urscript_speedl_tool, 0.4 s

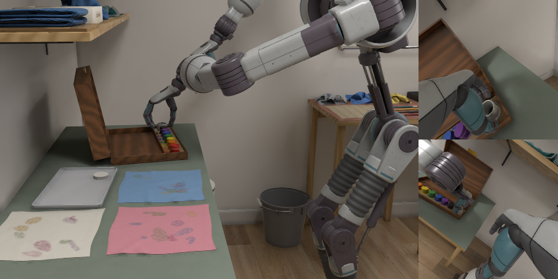R -34 343 2138, 1 100 0, -98 1 -19, 62, tips 21 2 153, 21 114 155, 8 55 93. L -202 501 1914, -1 100 0, 99 1 14, 56, tips 21 -19 153, 30 -96 155, 6 -96 154. Base. Camera 553, 0 29 96, 100 0 0

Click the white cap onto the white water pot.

speedl(in_tool([0.000, 0.000, 0.000, 0.00, 0.00, 0.00]), a=5) # right
rq_move(122) # right
set_thumb([0.000, 0.000, 0.000]) # right
set_index([0.000, 0.000, 0.000]) # right
set_middle([0.000, 0.000, 0.000]) # right
speedl(in_tool([0.000, 0.000, -0.048, 0.00, 0.00, 0.00]), a=5) # left
rq_move(134) # left
set_thumb([0.000, 0.000, 0.000]) # left
set_index([0.000, 0.000, 0.000]) # left
set_middle([0.000, 0.000, 0.000]) # left
set_base([0.000, 0.000, 0.000])
